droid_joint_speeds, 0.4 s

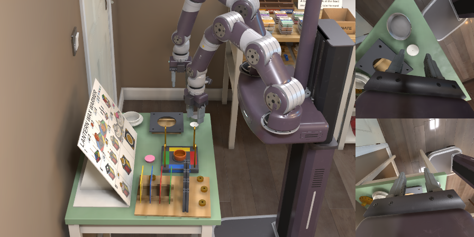R joints 29 25 25 112 0 18 -114, 346 -348 103, 0 0 -100, -100 9 0, 48. L joints -54 43 22 89 0 27 90, 303 -149 57, -1 1 -100, -59 81 1, 52. Torso joints 752. Base. Camera 552 1551 1213, -9 -82 -56, -100 9 1

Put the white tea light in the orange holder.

[0.00, 0.00, 0.00, 0.00, 0.00, 0.00, 0.00, 0.49, 0.00, 0.18, 0.03, -0.13, 0.00, -0.11, 0.00, 0.45, 0.000, 0.000, 0.000, 0.000]
